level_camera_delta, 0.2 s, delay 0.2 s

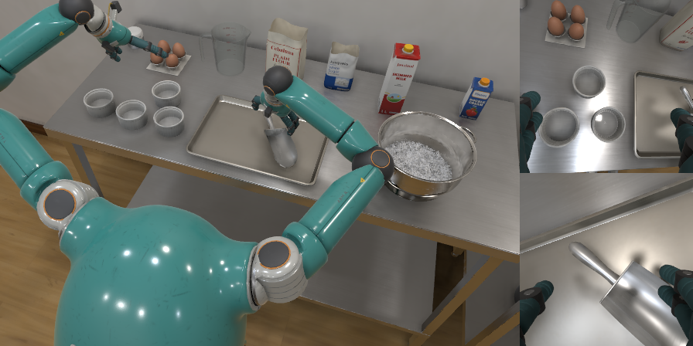R 62 883 918, 1 91 41, 84 21 -50, 108, tips 0 -63 146, 12 61 147, -12 61 147. L -308 721 987, 35 83 44, 93 -24 -29, 126, tips 0 75 145, 12 -74 147, -12 -74 147. Camera 1866, 2 78 63, 100 -2 0

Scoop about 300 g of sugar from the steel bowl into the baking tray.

R494494517486532507501t500500500i500500500m500500500 L500500500
